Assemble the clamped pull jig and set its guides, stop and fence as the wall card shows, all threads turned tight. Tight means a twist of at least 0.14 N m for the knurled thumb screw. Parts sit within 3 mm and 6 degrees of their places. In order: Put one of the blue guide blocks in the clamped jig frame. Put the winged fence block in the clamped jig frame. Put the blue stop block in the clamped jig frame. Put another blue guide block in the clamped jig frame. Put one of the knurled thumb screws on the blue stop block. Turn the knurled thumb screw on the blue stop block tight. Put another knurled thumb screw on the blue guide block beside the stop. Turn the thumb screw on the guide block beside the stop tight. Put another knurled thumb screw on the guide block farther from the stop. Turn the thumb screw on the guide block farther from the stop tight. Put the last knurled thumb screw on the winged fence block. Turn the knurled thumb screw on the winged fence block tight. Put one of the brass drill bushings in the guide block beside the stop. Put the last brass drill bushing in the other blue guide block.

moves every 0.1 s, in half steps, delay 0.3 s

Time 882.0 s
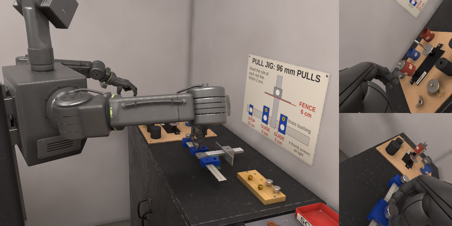C519 R530619507501600500469501595004t505528605i519554605m506537559r492534553l482534547e524553417 L452600598519594528406526477053t512494604i520428605m505428606r492466556l482467550e348559566

Rt503499499i499502500
Rt502496500i499505500
Rt501496500
Rt496498500i504503500
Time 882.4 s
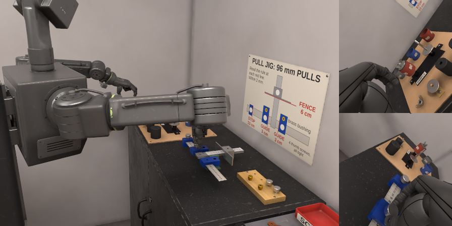C519 R530619507501600500469500595007t512526605i513555606m506537559r492534553l482534547e524553417 L452600598519594528406526477053t512494604i520428605m505428606r492466556l482467550e348559566

Rt490501500i510499500
Rt486505500i513495500
Rt489507500i510493500
Rt496508499i503493499
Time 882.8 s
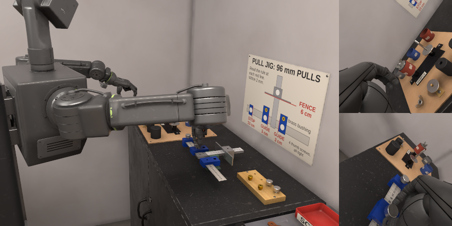C519 R530619507501600500469501595013t512522605i513560606m506537559r492534553l482534547e524552417 L452600598519594528406526477053t512494604i520428605m505428606r492466556l482467550e348559566

Rt504510499i497491498
Rt508511498i494489497
Rt509506500i495493499
hold
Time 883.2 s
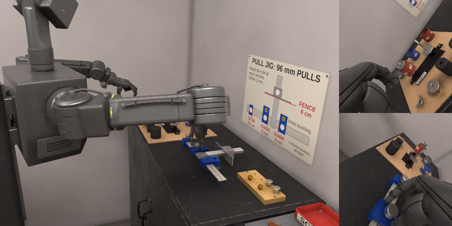C519 R530619507501600500469501595004t499528605i526553606m506537559r492534553l482534547e524552417 L452600598519594528406526477053t512494604i520428605m505428606r492466556l482467550e348559566

Rt508505499i496494498
Rt509506498i496494497
Rt510506498i495494497
Rt510507497i495493497
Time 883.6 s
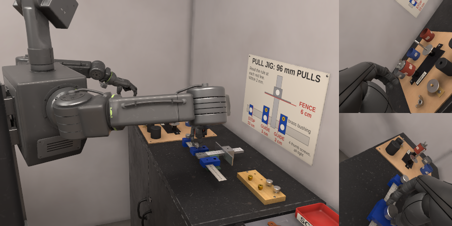C519 R530619507501600500469500595000t502532605i522551606m506537559r492534553l482534547e524552417 L452600598519594528406526477053t512494604i520428605m505428606r492466556l482467550e348559566

Rt510508497i495492497
Rt510509497
Rt509511497
Rt506500500i499502500
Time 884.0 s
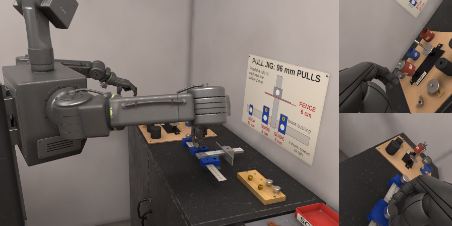C519 R530619507501600500469501595004t505528604i517554605m506537559r492534553l482534547e524553417 L452600598519594528406526477053t512494604i520428605m505428606r492466556l482467550e348559566

Rt505497500i499505501
Rt504496499i499506500
Rt499498500i501504500
Rt492500500i507501500
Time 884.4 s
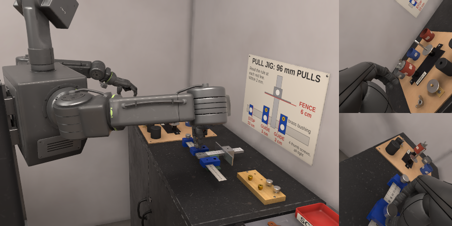C519 R530619507501600500469501595007t510526605i513555605m506537559r492534553l482534547e524553417 L452600598519594528406526477053t512494604i520428605m505428606r492466556l482467550e348559566

Rt487504500i512497500
R500500498t487506500i512494500
Rt493507500i506493500
Rt501509500i499491499
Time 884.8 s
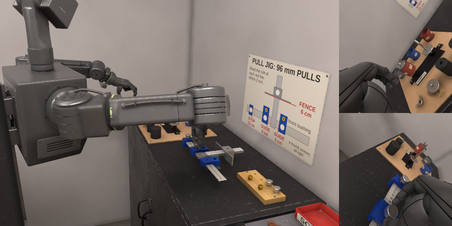C519 R530619507501600500469501595013t510522605i515560606m506537559r492534553l482534547e524552417 L451600598519594528406526477053t512494604i520428605m505428606r492466556l482467550e348559566

Rt508511499i495489498
Rt509511498i495490497
Rt509506499i496494498
Rt508504499i496495498
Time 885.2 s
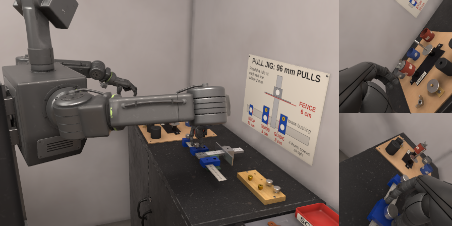C519 R530620507501600500469501595002t499530605i525552606m506537559r492534553l482534547e524553417 L452600598519594528406526477053t512494604i520428605m505428606r492466556l482467550e348559566

Rt508504499
Rt509505498i496495497
Rt509506497i495494497
Rt510507497i495494497
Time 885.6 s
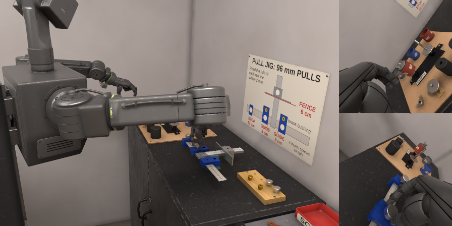C519 R530620507501600500469501595000t503532604i522550605m506537559r492534553l482534547e524553417 L452600598519594528406526477053t512494604i520428605m505428606r492466556l482467550e348559566

Rt510508497i495493498
Rt509510497
Rt508511497
Rt504498500i499504500
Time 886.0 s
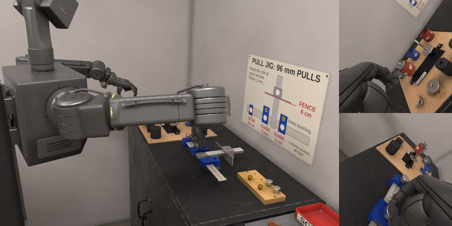C519 R530620507501600500469501595004t506528604i517553605m506537559r492534553l482534547e524553417 L452600598519594528406526477053t512494604i520428605m505428606r492466556l482467550e348559566

Rt504496500i499507500
Rt502496500i500506500
Rt496499500i505503500
Rt489503500i511498500
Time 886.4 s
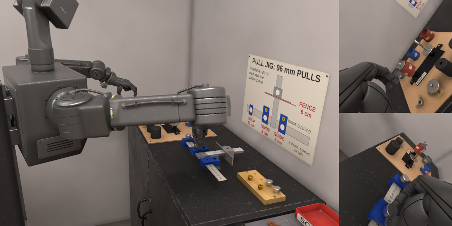C519 R530620507501600500469500595008t511525605i513555605m506537559r492534553l482534547e524553417 L452600597519594528406526477053t512494604i520428605m505428606r492466556l482467550e348559566

Rt486506500i513495500
Rt491508500i509493500
Rt498509499i502492499
Rt506511499i496490498
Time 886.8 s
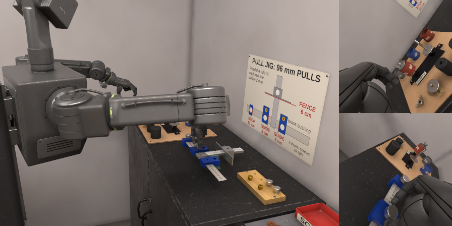C519 R530619508501600500469501595013t508522605i518560605m506537559r492534553l482534547e524553417 L451600598519594528406526477053t512494604i520428605m505428606r492466556l482467550e348559566

Rt508511498i494489497
Rt509506500i495493499
Rt509505499i496494498
Ri496494498
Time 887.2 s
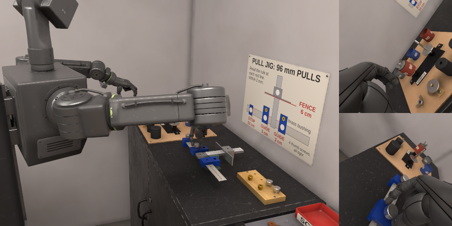C519 R530620507501600500469501595000t500531604i525551605m506537559r492534553l482534547e524553417 L452600598519594528406526477053t512494604i520428605m505428606r492466556l482467550e348559566

Rt510507498i496494497
Rt510507497i495494497
Rt511508497i495493497
Ri495493498
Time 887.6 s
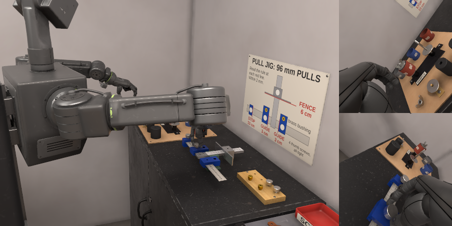C519 R530619507501600500469500595002t503530605i522551605m506537559r492534553l482534547e524553417 L452600598519594528406526477053t512494604i520428605m505428606r492466556l482467550e348559566

Rt510510497i496492498
Rt508511497
Rt505500500i498503500
Rt503497499i499506500
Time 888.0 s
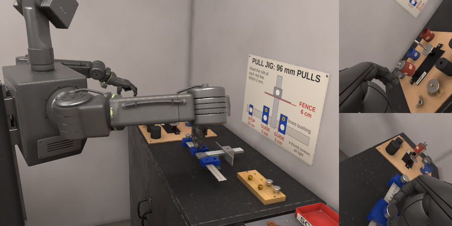C519 R530620507501600500469500595006t508526605i516554605m506537559r492534553l482534547e524553417 L452600598519594528406526477053t512494604i520428605m505428606r492466556l482467550e348559566

Rt502496499i499506500
Rt498498500i503504500
Rt491501500i509500500
Rt486505500i512495500
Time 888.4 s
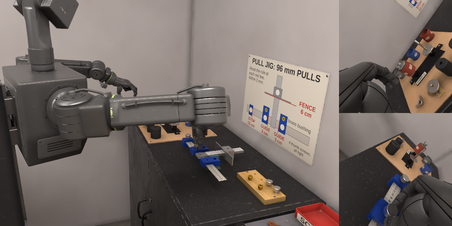C519 R530620507501600500469500595010t512524605i513557605m506537559r492534553l482534547e524553417 L452600597519594528406526477053t512494604i520428605m505428606r492466556l482467550e348559566

Rt488507500i511493500
Rt495508500i505493500
Rt503509500i498491499
Rt508511499i494489498
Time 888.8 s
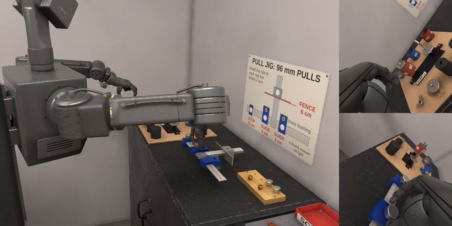C519 R530619508501600500469501595012t505524604i521559606m506537559r492534553l482534547e524553417 L452600598519594528406526477053t512494604i520428605m505428606r492466556l482467550e348559566

Rt510507499i495492498
hold
Ri496494497
Rt509506498i495494497
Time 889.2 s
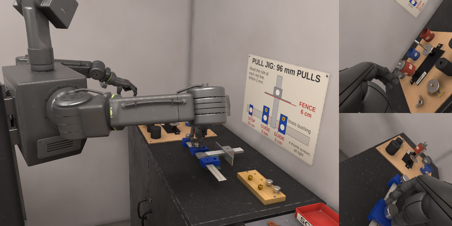C519 R530620507501600500469501595000t500532605i524551606m506537559r492534553l482534547e524553417 L452600598519594528406526477053t512494604i520428605m505428606r492466556l482467550e348559566

Rt510507498i495494497
Rt510508497i494493497
Rt510509497i495492497
Rt510510497i496491498
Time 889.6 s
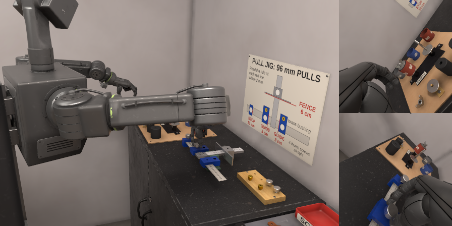C519 R530620507501600500469501595002t503530605i521552605m506537559r492534553l482534547e524553417 L452600598519594528406526477053t512494604i520428605m505428606r492466556l482467550e348559566

Ri498491498
Rt505500499i498501500
Rt503498499i499504500
Rt503496500i499506500
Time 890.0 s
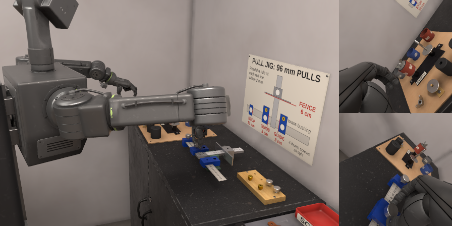C519 R530620507501600500469501595007t509526605i514555605m506537559r492534553l482534547e524553417 L452600598519594528406526477053t512494604i520428605m505428606r492466556l482467550e348559566

Rt500497500i501504500
Rt493499500i506501500
Rt487503500i511497500
Rt486507500i512494500
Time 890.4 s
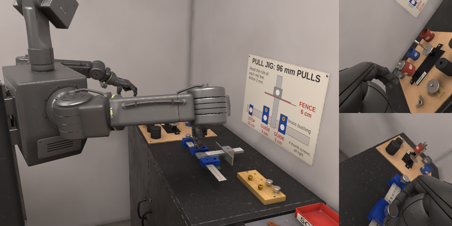C519 R530620507501600500469500595011t513523604i512558606m506537559r492534553l482534547e524553417 L452600597519594528406526477053t512494604i520428605m505428606r492466556l482467550e348559566

Rt492508499i508493499
Rt500509499i501492499
Rt507510499i496490498
Rt508510499i494490498
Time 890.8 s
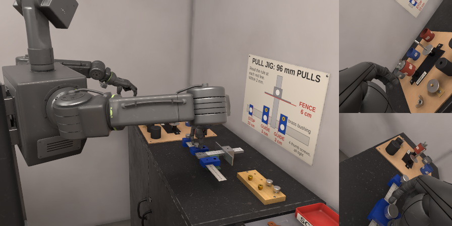C519 R530620507501600500469501595010t502524605i523557606m506537559r492534553l482534547e524553417 L452600598519594528406526477053t512494604i520428605m505428606r492466556l482467550e348559566

Rt508506500i495493498
Rt509506500i496494498
Rt510506499i496494498
Rt510506498i495493497
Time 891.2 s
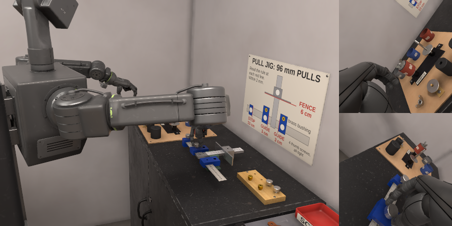C519 R530620507501600500469501595000t501532604i524551605m506537559r492534553l482534547e524553417 L452600598519594528406526477053t512494604i520428605m505428606r492466556l482467550e348559566

Rt510507497i494493497
Rt510508497i495492497
Rt510509497i496492497
Ri497491497
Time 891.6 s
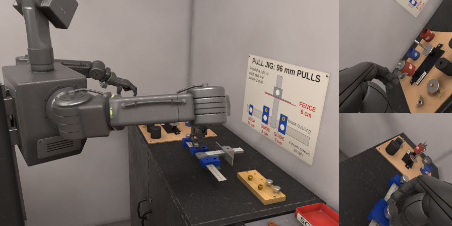C519 R530619507501600500469500595003t504529605i521553606m506537559r492534553l482534547e524553417 L452600598519594528406526477053t512494604i520428605m505428606r492466556l482467550e348559566

Rt508511496
Rt503499499i498503500
Rt503496499i499506500
Rt501497500
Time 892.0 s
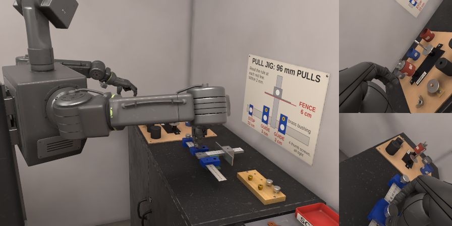C519 R530620507501600500469501595007t510526605i514555605m506537559r492534553l482534547e524553417 L452600598519594528406526477053t512494604i520428605m505428606r492466556l482467550e348559566

Rt496498500i504503500
Rt489501500i510499500
Rt486505500i513495500
Rt490507500i510493500
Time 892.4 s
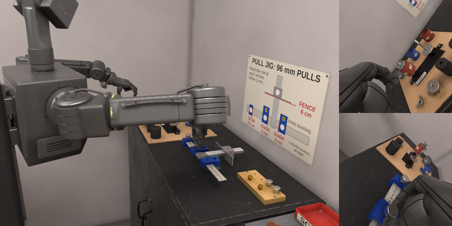C519 R530620507501600500469501595013t513523604i512560605m506537559r492534553l482534547e524553417 L452600598519594528406526477053t512494604i520428605m505428606r492466556l482467550e348559566

Rt497508500i503492500
Rt504510499i497491498
Rt508511499i494489497
Rt509507500i495493498
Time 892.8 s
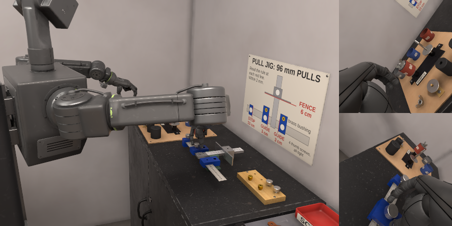C519 R530620507501600500469501595008t500526605i525556606m506537559r492534553l482534547e524553417 L452600598519594528406526477053t512494604i520428605m505428606r492466556l482467550e348559566

hold
Rt509506499
Rt509507498i496493497
Rt510507497i495493497
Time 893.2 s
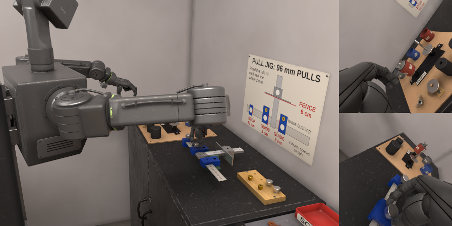C519 R530620507501600500469501595000t501531605i523551605m506537559r492534553l482534547e524553417 L452600598519594528406526477053t512494604i520428605m505428606r492466556l482467550e348559566

Rt510508497i494493497
Rt510509497i494492497
Rt510510497
hold
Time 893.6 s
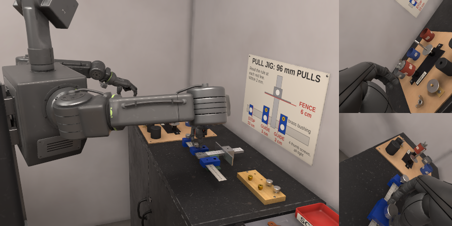C519 R530620507501600500469501595004t504529605i520553605m506537559r492534553l482534547e524553417 L452600598519594528406526477053t512494604i520428605m505428606r492466556l482467550e348559566

Rt505500499i499501500
Rt504497499i499504500
Rt503496499i498505500
Rt498497500i501504500
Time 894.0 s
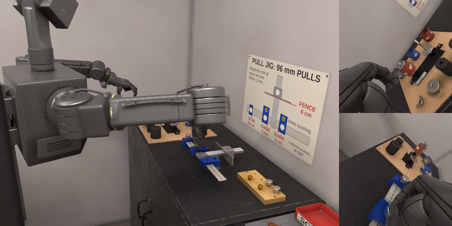C519 R530620507501600500469501595007t510526605i513555605m506537559r492534553l482534547e524553417 L452600598519594528406526477053t512494604i520428605m505428606r492466556l482467550e348559566

Rt492500500i507501500
Rt487504500i512497500
Rt487507500i512494500
Rt493508500i506493500
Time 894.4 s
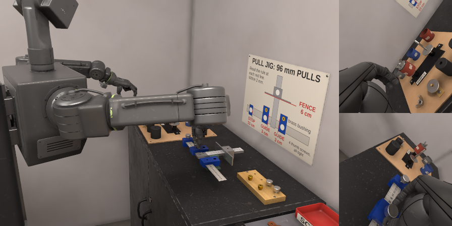C519 R530619507501600500469501595013t513522604i512560605m506537559r492534553l482534547e524553417 L452600598519594528406526477053t512494604i520428605m505428606r492466556l482467550e348559566

Rt502509500i500491499
Rt508511499i495489498
Rt509510499i495490498
Rt507504499i496494498
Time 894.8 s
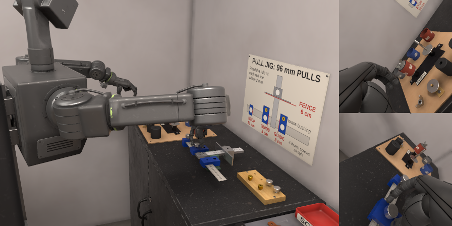C519 R530620507501600500469501595006t498527604i526555605m506537559r492534553l482534547e524553417 L452600598519594528406526477053t512494604i520428605m505428606r492466556l482467550e348559566

R499500496t508504499i496494497
Ri495494497
Rt509504498i495494497
Rt510505498i495494497
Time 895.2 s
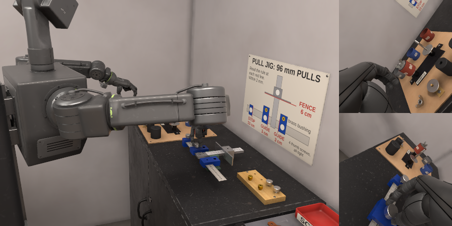C519 R530619508501600500469500595000t502533604i523551606m506537559r492534553l482534547e524553417 L452600598519594528406526477053t512494604i520428605m505428606r492466556l482467550e348559566

Rt511506498i495493498
Rt511507498i495492498
Rt511508498
hold
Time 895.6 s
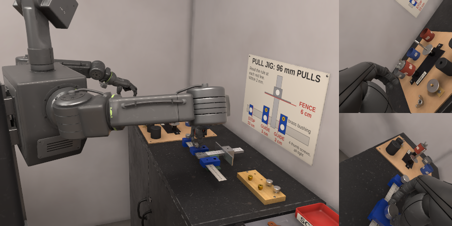C519 R530620508501600500469501595001t504531604i519553605m506537559r492534553l482534547e524553417 L451600598519594528406526477053t512494604i520428605m505428606r492466556l482467550e348559566

Rt507504499i500495499
Rt507497500i500502500
Rt507493501i499506500
hold
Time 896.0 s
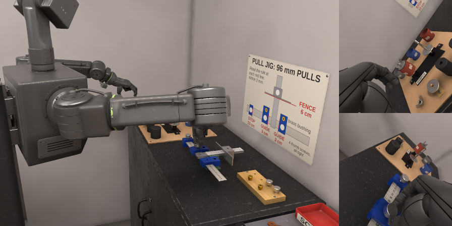C519 R530620508501600500469500595004t507529604i513554605m506537559r492534553l482534547e524553417 L452600598519594528406526477053t512494604i520428605m505428606r492466556l482467550e348559566

hold
Rt500498500
hold
Rt500501500
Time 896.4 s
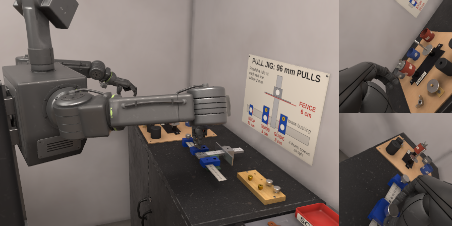C519 R530620507501600500469501595012t513523605i512559606m506537559r492534553l482534547e524553417 L451600597519594528406526477053t512494604i520428605m505428606r492466556l482467550e348559566

Rt500499500i500499500m500500502r500500501l500500501
Rt500498500i501498500r500500502
Rm499500502l500500501
R500498498500492500500t500496500i501502500m499500502l500500501
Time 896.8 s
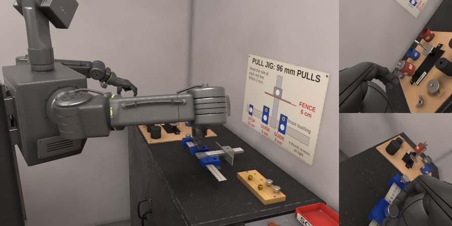C519 R530620507501600500469501595014t513522605i512561606m506537559r492534553l482534548e524553417 L452600598519594528406526477053t512494604i520428605m505428606r492466556l482467550e348559566

R498498498500478500500
R498498498502472502500t499500500i500499500l500499502
R498500498502476502500t500501500
hold
hold
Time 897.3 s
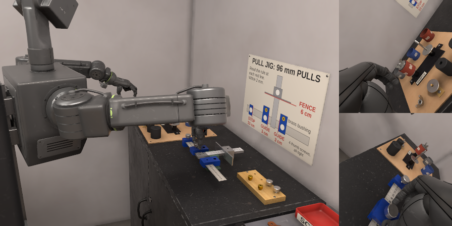C519 R530620507501600500466501594018t513518605i513561606m505537562r492534555l482534549e524553417 L452600598519594528406526477053t512494604i520428605m505428606r492466556l482467550e348559566

R497498496
hold
Rt500505500i500494500
hold
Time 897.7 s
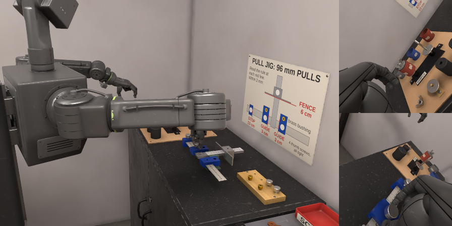C519 R530620508500600501456500590016t513519605i513559606m505537562r492534555l482533550e524556418 L452600598519594528406526477053t512494604i520428605m505428606r492466556l482467550e348559566

Rt500505500i500494500
Rt500505500i500498500
Rt500506498i501491497l500500499
Rt502518493i503480492m500499498r500500498l501500498
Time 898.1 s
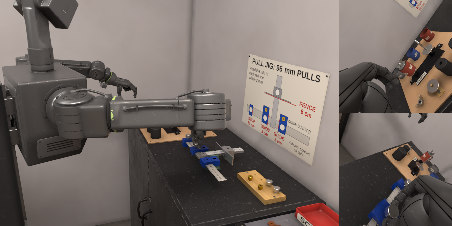C519 R529620508500600501456500590011t513522605i513555606m505537562r492534555l482533550e524556418 L452600598519594528406526477053t512494604i520428605m505428606r492466556l482467550e348559566

Rt503528487i505470485m500500497
Rt504531486i506469484r500500497l501500498
Rm500500497l501500498
Rr500500498
Rm500500497r500500498l500500498
Rr500500498l500500498
hold
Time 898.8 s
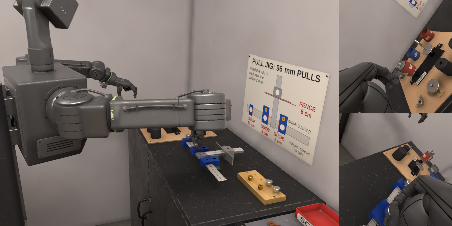C519 R529620508500600501456499590007t512525604i513553605m505537558r492534552l483533547e524556418 L452600598519594528406526477053t512494604i520428605m505428606r492466556l482467550e348559566

Rm500500498r500500498l500500498
R499498496500504500500
R499498496500514500500
R499498496500528500500m500501498r499501499l500501499
R500498498500544500500
R500498498500554500500e497452494
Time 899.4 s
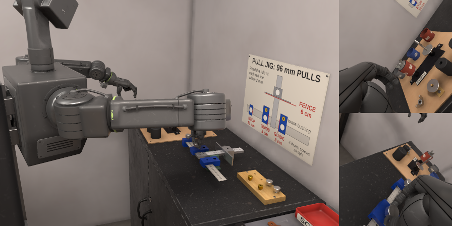C519 R529620508500600500457500590007t512525604i513553605m505537554r492533549l482533544e524556418 L452600598519594528406526477053t512494604i520428605m505428606r492466556l482467550e348559566

R501498496500562500500
R501498496500564500500t508530486r500501499l500501499e493440505
R501498496500564500500e492452503
R501498496500564500500e494472503
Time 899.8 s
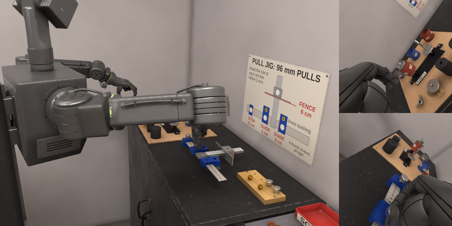C519 R529620508500600500478500598007t510525604i514553605m505538553r491534548l482534543e524552416 L451600598519594528406526477053t512494604i520428605m505428606r492466556l482467550e348559566

R501498496500564500500e498490500
R501498496500566500500
R501498496502566500500
R503498495502568498500t511529486r500501500
